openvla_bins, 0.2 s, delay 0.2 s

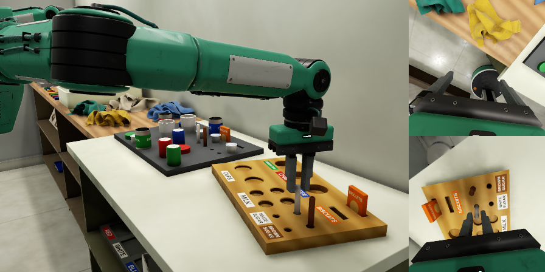R 184 96 706, 2 96 28, -98 8 -20, 19. L -560 -258 1426, 2 96 28, 79 15 -60, 110. Base. Camera 378, -2 -96 -28

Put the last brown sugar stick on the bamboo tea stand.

116 113 155 128 128 128 45 128 128 128 128 128 128 255 128 128 128
